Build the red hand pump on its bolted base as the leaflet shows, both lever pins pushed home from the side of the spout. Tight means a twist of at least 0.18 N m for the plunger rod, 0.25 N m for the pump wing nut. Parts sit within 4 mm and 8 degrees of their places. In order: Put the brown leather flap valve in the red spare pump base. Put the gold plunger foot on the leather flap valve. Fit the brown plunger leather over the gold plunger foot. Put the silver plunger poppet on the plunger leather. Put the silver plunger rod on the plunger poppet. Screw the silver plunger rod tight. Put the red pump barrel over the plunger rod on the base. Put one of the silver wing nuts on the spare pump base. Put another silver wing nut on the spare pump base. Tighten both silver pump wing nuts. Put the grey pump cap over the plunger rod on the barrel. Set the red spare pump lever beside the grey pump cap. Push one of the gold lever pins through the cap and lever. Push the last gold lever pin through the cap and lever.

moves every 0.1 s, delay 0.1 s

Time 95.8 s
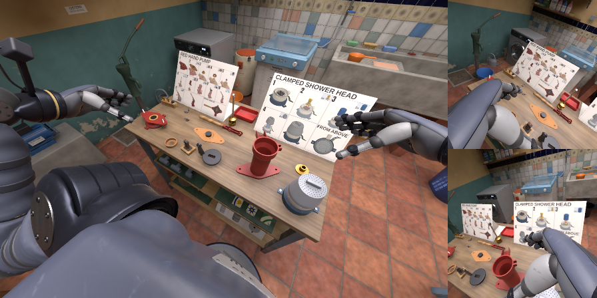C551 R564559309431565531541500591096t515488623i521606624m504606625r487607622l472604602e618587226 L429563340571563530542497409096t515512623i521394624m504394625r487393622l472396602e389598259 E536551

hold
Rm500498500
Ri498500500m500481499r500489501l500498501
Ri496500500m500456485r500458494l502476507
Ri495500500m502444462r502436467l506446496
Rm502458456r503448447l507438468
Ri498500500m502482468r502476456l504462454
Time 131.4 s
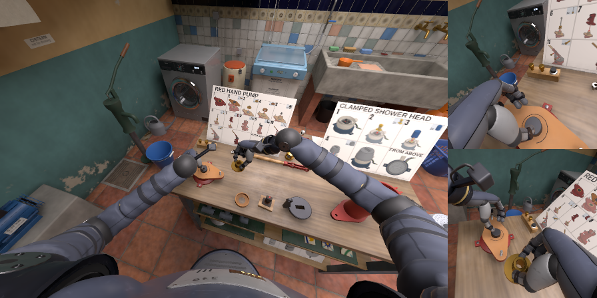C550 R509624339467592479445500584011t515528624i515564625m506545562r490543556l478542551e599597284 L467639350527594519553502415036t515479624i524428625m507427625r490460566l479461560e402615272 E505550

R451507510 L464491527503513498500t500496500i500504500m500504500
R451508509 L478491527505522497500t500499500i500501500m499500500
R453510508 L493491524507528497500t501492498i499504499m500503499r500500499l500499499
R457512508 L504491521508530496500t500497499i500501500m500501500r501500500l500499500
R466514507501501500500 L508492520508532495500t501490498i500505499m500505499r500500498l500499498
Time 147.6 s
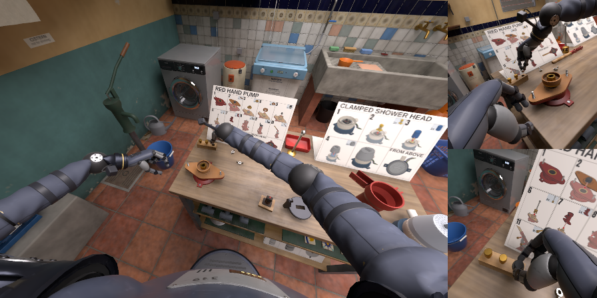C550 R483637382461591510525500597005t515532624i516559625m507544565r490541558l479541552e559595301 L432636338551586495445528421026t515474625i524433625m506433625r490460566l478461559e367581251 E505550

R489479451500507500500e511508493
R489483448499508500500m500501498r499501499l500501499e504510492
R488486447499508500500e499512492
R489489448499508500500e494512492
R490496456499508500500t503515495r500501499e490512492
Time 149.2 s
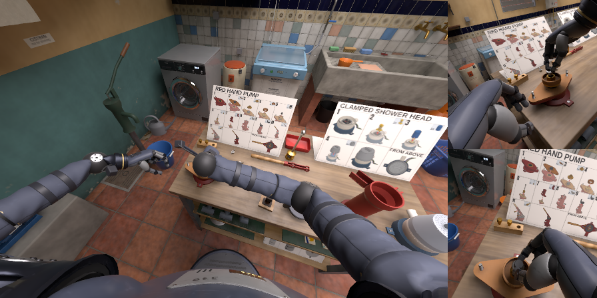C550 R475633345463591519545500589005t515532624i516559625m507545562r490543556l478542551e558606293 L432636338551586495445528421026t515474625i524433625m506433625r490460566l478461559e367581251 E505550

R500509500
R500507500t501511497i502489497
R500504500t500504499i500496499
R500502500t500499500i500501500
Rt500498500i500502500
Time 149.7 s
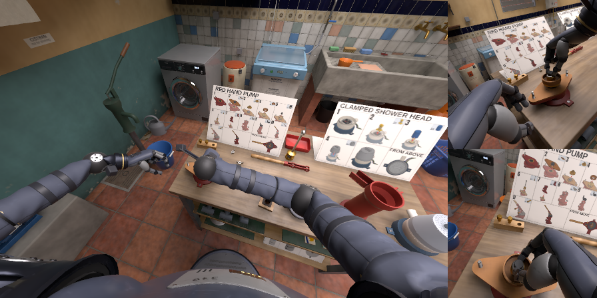C550 R475636346463591519545500589006t515531624i516560626m507545562r490543556l478542551e559607292 L432636338551586495445528421026t515474625i524433625m506433625r490460566l478461559e367581251 E505550

Rt500497500i499503500
Rt500496500i499504500
Rt500496500i499506500m500499505r500500503l501498503
Ri500505500m500499504r500499504l500499503
Rt500499500m500499508r500498507l500499504
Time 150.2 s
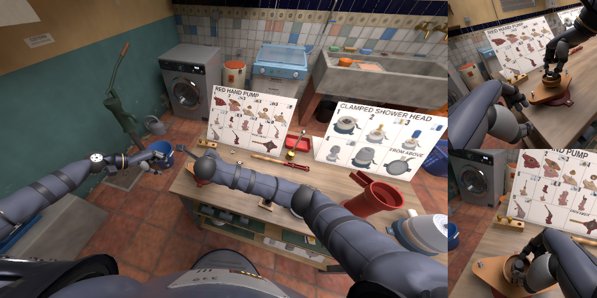C550 R475636346463591519545500589014t515526624i515567626m507544566r490542558l478541553e558607292 L432636338551586495445528421026t515474625i524433625m506433625r490460566l478461559e367581251 E505550

Rm500500505r500499504l500499502
Rr500500504l501497504
R501499500m499500502r500500502l501498503 L501499501
R501495500m499500502r500500502l501499503 L504496504500501501500
R502489499500499501500t500496500i500504500m500500502r500500502 L510492508501503502500
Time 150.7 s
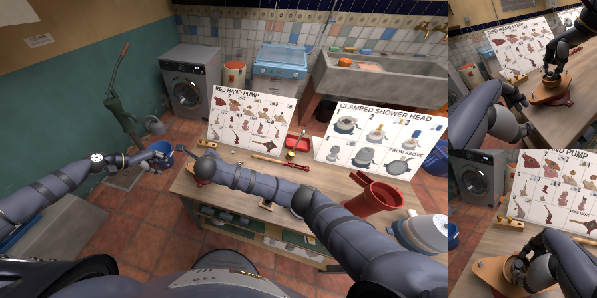C550 R475636346463591519545500589015t515526624i515568626m506543571r490541564l479538558e559607292 L432635338551586495445528421026t515474625i524433625m506433625r490460566l478461559e367581251 E505550

R510482497500494504500t500488500i500512500m500500502r500500502e520494503 L520485515502505505500
R522478494501489506500t500480500i500520500m500500502r500499501l500501501e540493499 L529479522502506507500
R535479490502486507500t500480500i500520500e555495492 L536474527503507508500
R544483486501486508500t500486500e564494484 L540471529503508509500
R547484485501485508500 L540470530504508510500
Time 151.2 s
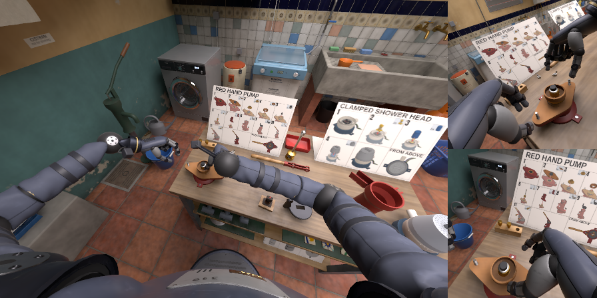C550 R486626342453587513530501595046t515506624i515589626m506543574r490540566l479539559e573605292 L445626349541591493434524429026t515474625i524433625m506433625r490460566l478461559e372584264 E505550

R546484484501484508500 L539470530504508510500
R545485484501483509500 L538471530504508510500
R545484485501483509500e564470465 L539470530504508509500
R542485486501484509500e555465466 L539470530504508509500
R536487488501486508500 L539471530503508510500
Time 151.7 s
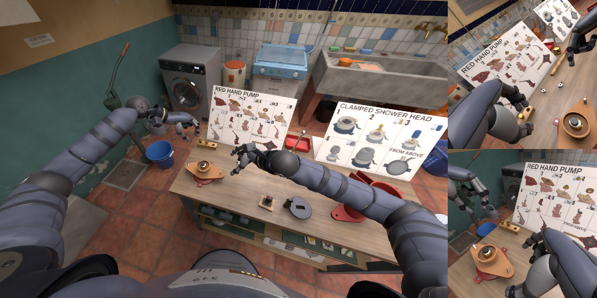C550 R511617332437578497497501600051t515501624i515592626m506543574r490540566l479539559e614592273 L467609367521598495419514442026t515474625i524433625m506433625r490460566l478461559e392585295 E505550

R525491492501491505500 L539471530503508510500
R515494496500495503500 L538472529504508509500
R506497498500497502500 L535474527504507508500
L531477524503506508500
L523483518503505506500
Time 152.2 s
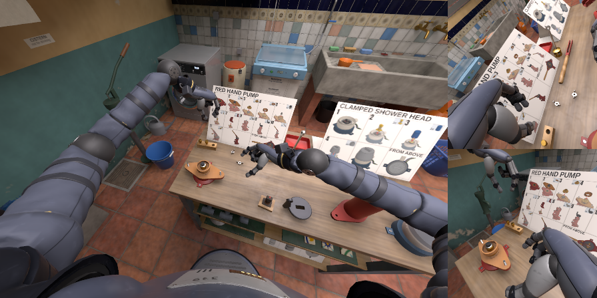C550 R519614330433574492487500599052t515501624i515592626m506543574r490540566l479539559e622584266 L484596381505600498411503454026t515474625i524433625m506433625r490460566l478461559e412575312 E505550

R500500500 L515488511502503503500
L506495504501501502500
R499500500
hold
hold
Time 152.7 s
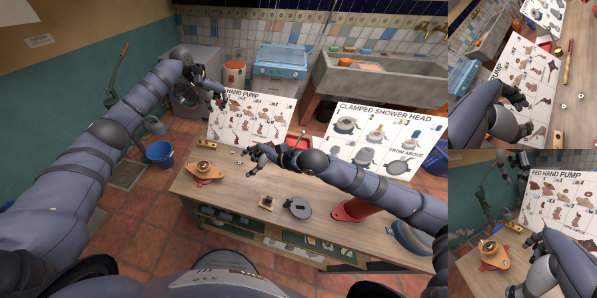C550 R519614330433574492487500599052t515501624i515592626m506543574r490540566l479539559e622584266 L490592385499600500410499457026t515474625i524433625m506433625r490460566l478461559e422569318 E505550

B500500499
B500500492
B500500480
R501500500 L502500500 B500500465
L503499500500501500500 B500500451
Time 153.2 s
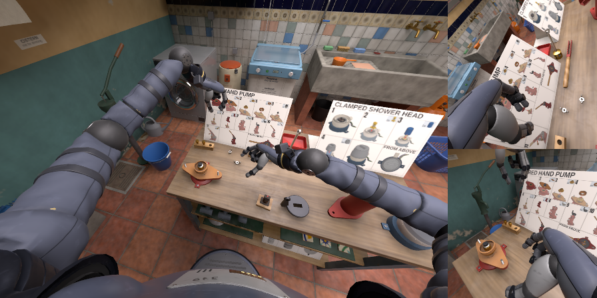C550 R519614330434574492487500599052t515501624i515592626m506543574r490540566l479539559e622584268 L490592385500600500410500457026t515474625i524433625m506433625r490460566l478461559e421569317 E505550

R503500499 B500500440
L503499499 B500500432
R501499499 B500500427
B500500426
B500500427
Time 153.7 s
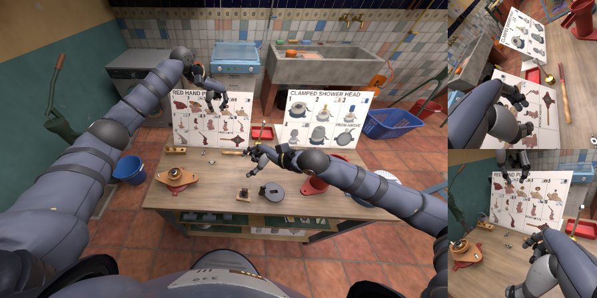C550 R519614330433574492487500599052t515501624i515592626m506543574r490540566l479539559e623584266 L490592385500600500409500458026t515474625i524433625m506433625r490460566l478461559e422568318 E505550

B500500431
B500500438
L499500500 B500500449
B500500462
R498500500 L497500500 B500500476
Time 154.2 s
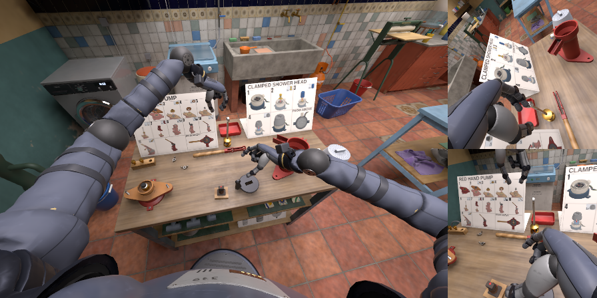C550 R519614330433574492487500599052t515501624i515592626m506543574r490540566l479539559e622584266 L490592385500600500409499458026t515474625i524433625m506433625r490460566l478461559e422568318 E505550

B500500490
R497500501 L497500500
R498500500
hold
hold
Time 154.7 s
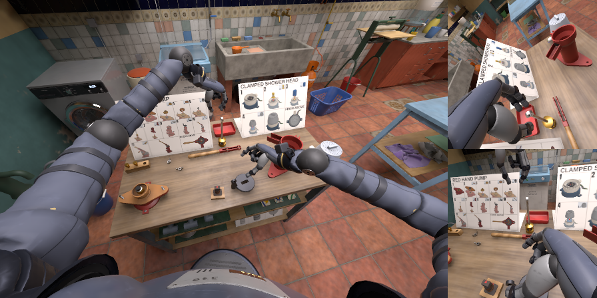C550 R519614330433574492487500599052t515501624i515592626m506543574r490540566l479539559e623584266 L490592385500600500409500458026t515474625i524433625m506433625r490460566l478461559e422569318 E505550

hold
L502503502
L503508506
L506517511500499500500
L509523516
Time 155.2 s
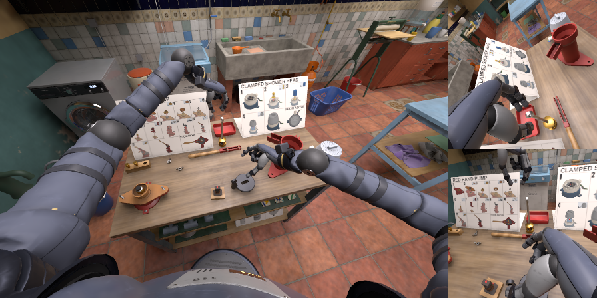C550 R519614330433574492487500599052t515501624i515592626m506543574r490540566l479539559e623584266 L491595388500600500409500457026t515474625i524433625m506433625r490460566l478461559e425569319 E505550

L511526518500499500500
L511524517501499500500
L508518513
L504511508
hold
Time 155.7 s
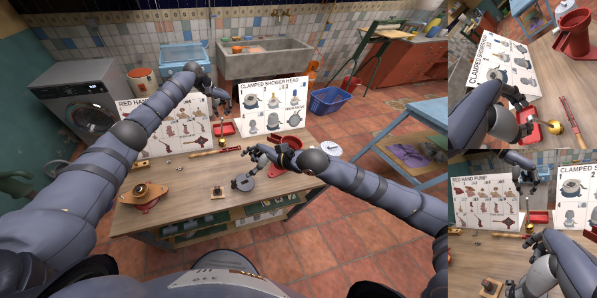C550 R519614330433574492487500599052t515501624i515592626m506543574r490540566l479539559e622584266 L495606396500600500410500457026t515474625i524433625m506433625r490460566l478461559e435570320 E505550

L500501501
hold
hold
hold
hold
L500503499
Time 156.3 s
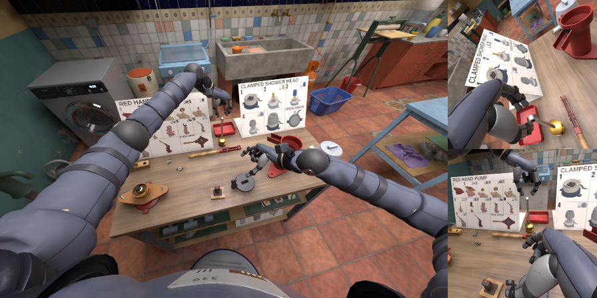C550 R519614330433574492487500599052t515501624i515592626m506543574r490540566l479539559e622584266 L495607396500600500410500456026t515474625i524433625m506433625r490460566l478461559e435571320 E505550

L500507499
L500511500
L500512500500499500500
L500511499
L499508499t500495500i500504500m500504500
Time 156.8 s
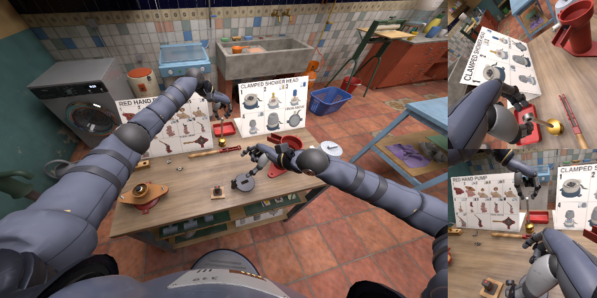C550 R519614330433574492487500599052t515501624i515592626m506543574r490540566l479539559e622584266 L496611396500600500410500456026t515474625i524433625m506433625r490460566l478461559e435573319 E505550

L500505500t500494500m500505500
Lt500494500i500504500
Lt500495500i500505500m500505500
Lt500495500m500505500
Lt500495500i500505500m500505500
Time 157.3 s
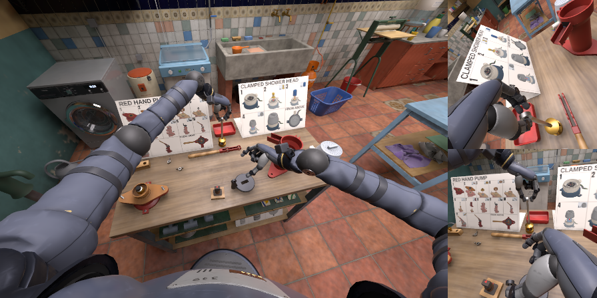C550 R519614330433574492487500599052t515501624i515592626m506543574r490540566l479539559e622584266 L496613396500600500410500456013t515467625i524439625m506439625r490460566l478461559e435574319 E505550

L499500500t500495500i500505500m500505500
Lt500495500i500505500m500505500
Lt500494500i500505500m500505500
Lt500499500i500505500m500500499
Lt500491497i499503499m500503498
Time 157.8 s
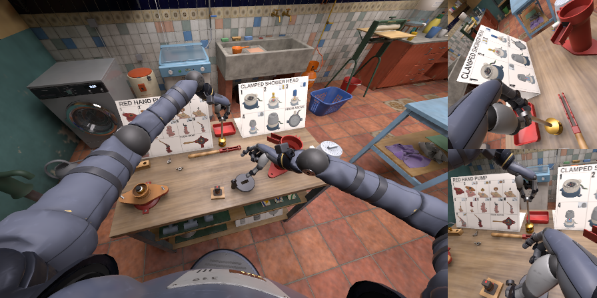C550 R519614330433574492487500599052t515501624i515592626m506543574r490540566l479539559e622584266 L495613396500600500410500456003t515463626i524445626m506445626r490460566l478461559e435574319 E505550

Lt501484494i498505497m500506497r500500497l501500498
Lt502479491i498507496m499508496
Lt502481492i498508496r500500497l501500497
L500498500i498509497m499509496r500500497
L500496499t502483494r500500497l501500498
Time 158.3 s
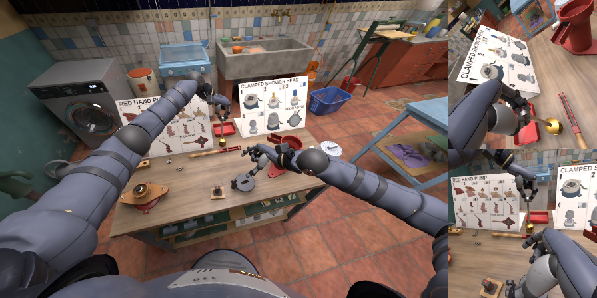C550 R519614330433574492487500599052t515501624i515592626m506543574r490540566l479539559e622584266 L495613396500600500410500456001t515460624i523444625m506445625r490460563l479460557e435574319 E505550

L500492499r500500497l500500498
L500488497
L499484493500501500500i499510496r500500497l500500498
L497480488
L494478483500502500500r500499498l500499498
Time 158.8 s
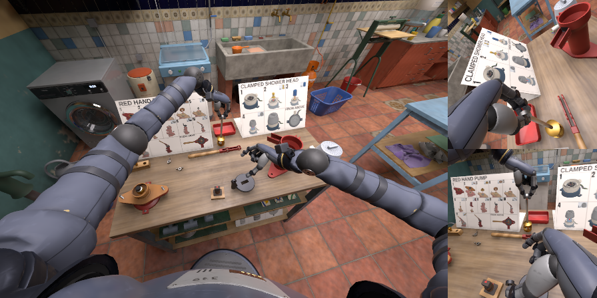C550 R519614330433574492487500599052t515501624i515592626m506543574r490540566l479539559e622584266 L495607393500600500410500456000t515460625i524444626m506445625r490460559l479460554e431573319 E505550

L491477479500504500500
L486476474499507500500e473497494
L483475469499509500500r499499499l500499498e471496494
L479476465499511500500e468499490
L476478462499512500500e468500489
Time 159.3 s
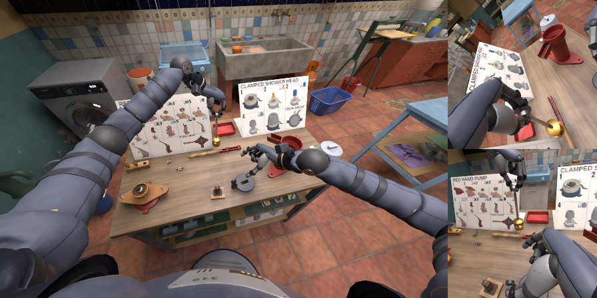C550 R519614330433574491487500599052t515501624i515592626m506543574r490540566l479539559e622584266 L487595378500600501405500469000t515460625i524445625m506445625r490459557l478459551e417572315 E505550

L472479461499513500500r500499499
L469480462499514500500
L469481464499513500500
L470481466499511500500
L472482468499509500500
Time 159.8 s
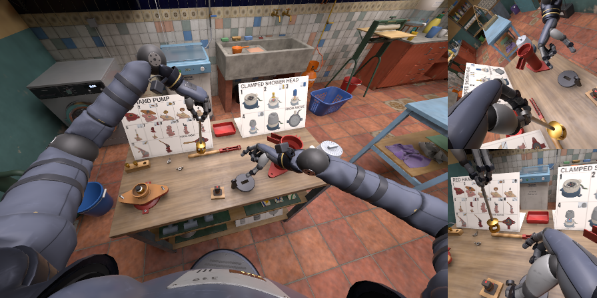C550 R519614330433574492487500599052t515501624i515592626m506543574r490540566l479539559e622584266 L472584359500600501400500491000t515460625i524445625m506445625r490458556l478459551e401572308 E505550

L474484471499506500500
L478486476499504500500
L482488481499503500500
L487491486
L490493489
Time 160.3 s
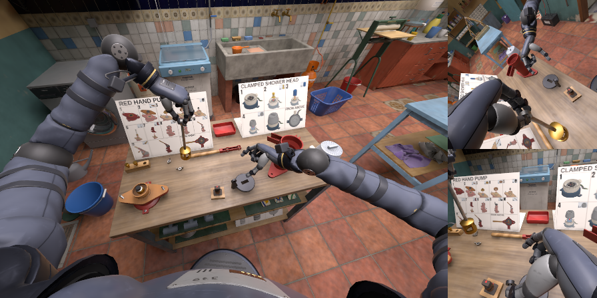C550 R519614330433574492487500599052t515501624i515592626m506543574r490540566l479539559e623584266 L461578347500600501400500498000t515460625i524445625m506445625r490458556l478459551e391570301 E505550

L494496493
L497497496
hold
hold
hold
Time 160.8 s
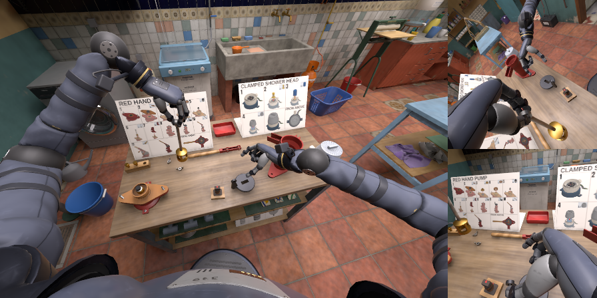C550 R519614330433574492487500599052t515501624i515592626m506543574r490540566l479539559e622584266 L459577345500600500400500498000t515460625i524445625m506445625r490458556l478459551e389570300 E505550

hold
hold
B499500508
B499500523
L498499499 B498500540
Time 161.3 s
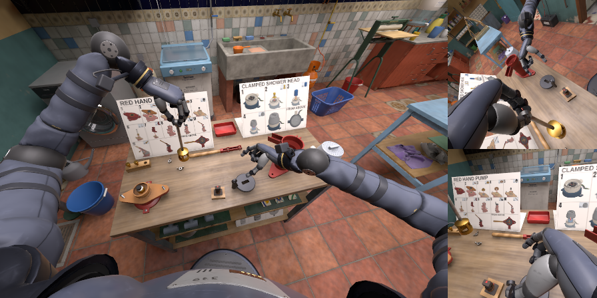C550 R519614330433574492487500599052t515501624i515592626m506543574r490540566l479539559e622584265 L459577345500600500400500498000t515460625i524445625m506445625r490458556l478459551e390570301 E505550

R497500500 B497500554
B496500564
R498499499 L498499499 B495500569
B495500570
B496500568
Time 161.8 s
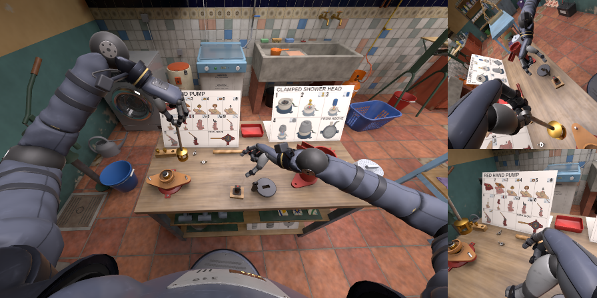C550 R519614330434574491487500599052t515501624i515592626m506543574r490540566l479539559e622584266 L459577345500600500400500498000t515460625i524445625m506445625r490458556l478459551e389570299 E505550

B497500561
B497500550
B497500536
B498500520
R502500499 L503498499
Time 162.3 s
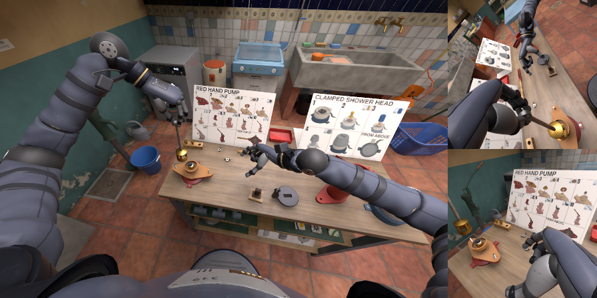C550 R519614330434574492487500599052t515501624i515592626m506543574r490540566l479539559e623585267 L459577345501600500400501498000t515460625i524445625m506445625r490458556l478459551e389570299 E505550

R503500499
hold
hold
hold
hold
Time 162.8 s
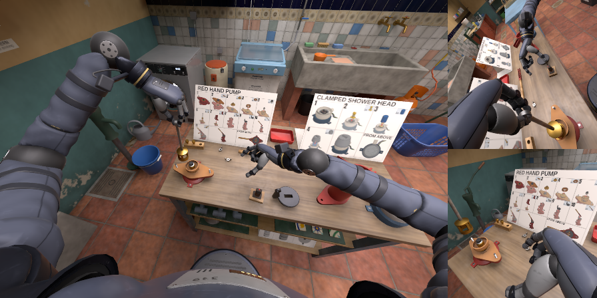C550 R519614330433574492487500599052t515501624i515592626m506543574r490540566l479539559e622584266 L459577345500600500400500498000t515460625i524445625m506445625r490458556l478459551e389570299 E505550

hold
hold
R494502502
R486505504500500501500
R473509508500500502500
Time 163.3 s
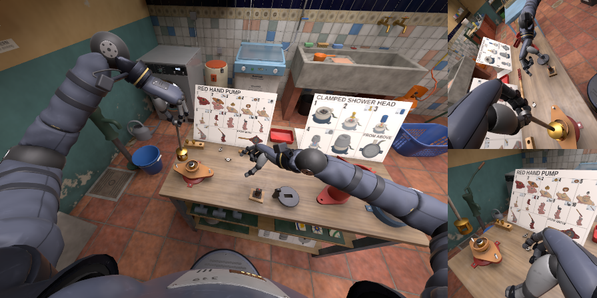C550 R517614330433574491487500599052t515501624i515592626m506543574r490540566l479539559e621585267 L459577345500600500400500498000t515460625i524445625m506445625r490458556l478459551e389570300 E505550

R461513512500501503500
R453515514500501504500
R450516514499501505500
R448516515499501505500e455527520
R448517515500502505500e454524517
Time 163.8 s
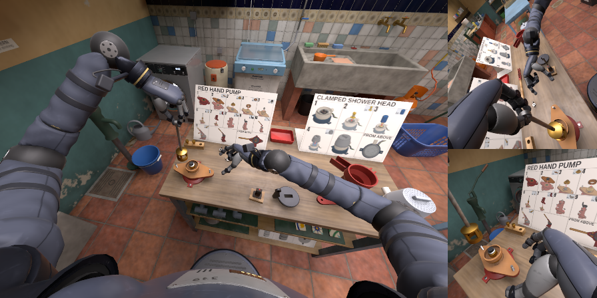C550 R494622337428569491488500599051t515501624i515592626m506543574r490540566l479539559e605599277 L459577345500600500400500498000t515460625i524445625m506445625r490458556l478459551e389570299 E505550

R449519515500502506500
R451522514500502507500
R456523514500502507500
R463524512500502507500
R477521508500502505500
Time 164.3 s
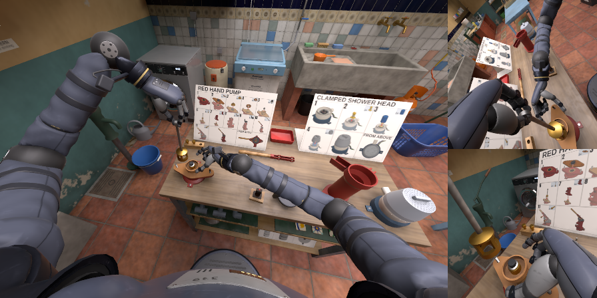C550 R468632345420560492490500600051t515501624i515592626m506543574r490540566l479539559e580611283 L459577345500600500400500498000t515460625i524445625m506445625r490458556l478459551e389570300 E505550

R490517504
R499509501
hold
hold
hold
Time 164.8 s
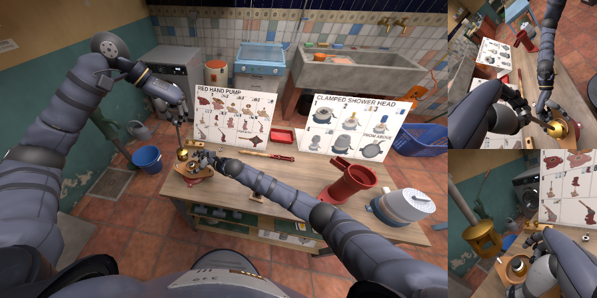C550 R464638346418557493492500600051t515501624i515592626m506543574r490540566l479539559e573614282 L459577345500600500400500498000t515460625i524445625m506445625r490458556l478459551e389570300 E505550

R500503500
R500506500
R500507500 Lt502484494i497510496m499509495r500499500
R499506500t500504500i500497500
R499504499t500505500i500496500
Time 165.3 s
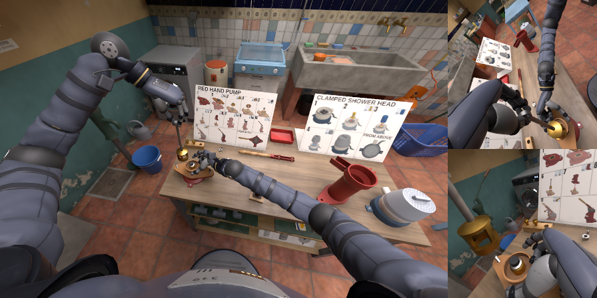C550 R463641347418558493492500600051t515502624i515591626m506543574r490540566l479539559e572615281 L459577345500600500400500498000t515460625i523444625m506445625r490457556l478459551e389570300 E505550

R500502499t500505500
Rt500505500i500496500
Rt500504500i500496500
Rt500504500
R500500500t500504500i500496500
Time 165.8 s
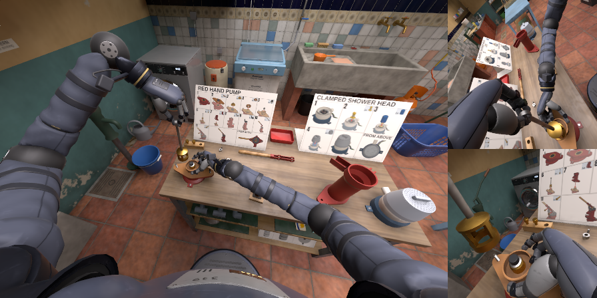C550 R463642346419558493492500600041t515508624i515585626m506543574r490540566l479539559e572615281 L459577345500600500400500498000t515460625i523444625m506445625r490457556l478459551e389570300 E505550

Rt500499500i499496500
R500500500i500496500
Rt500506500i500495500
Rt501522498i502483498m500500498r500501498l500500498
Rt502535494i503471494m500500497r500500497
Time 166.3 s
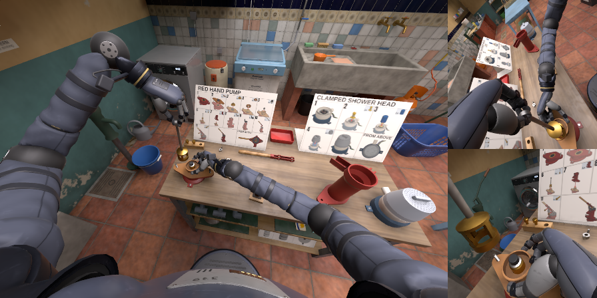C550 R463642346419558493492500600039t515509624i515582626m506543574r490540566l479539559e572615281 L459577345500600500400500498000t515460625i523444625m506445625r490457556l478459551e389570300 E505550

R500501500t503537492i504466492m500500497l501500497
R500502500t503538491i504464490m500500497r500500497
R500502500i503464490m500500497r500500497l501501498
Rm500500497l500500498
Rm500500497r500500497l500500498
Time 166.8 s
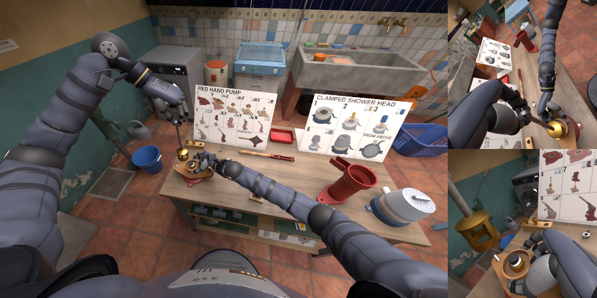C550 R463642347418557493492500600036t516512625i516581626m506544569r490540561l479540556e572615281 L459577345500600500400500498000t515460625i523444625m506445625r490457556l478459551e389570300 E505550

hold
Rm500500497r500501497l500501498
hold
Rt501537490m500500497l500501498
Rm500501498r499501498 L501500500500500499500
